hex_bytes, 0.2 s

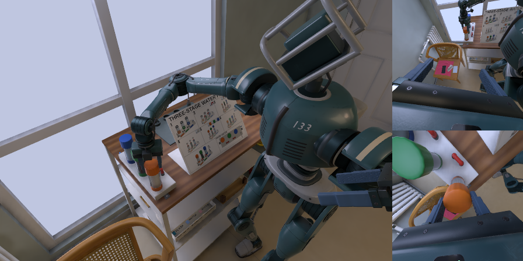R -212 706 632, -1 100 1, 99 1 12, 58. L 243 368 262, -70 60 39, 67 38 63, 110. Base. Camera 882, -3 64 77, 100 4 0

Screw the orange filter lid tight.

7F78068027FD8049AB80A800800800800800800000800800800
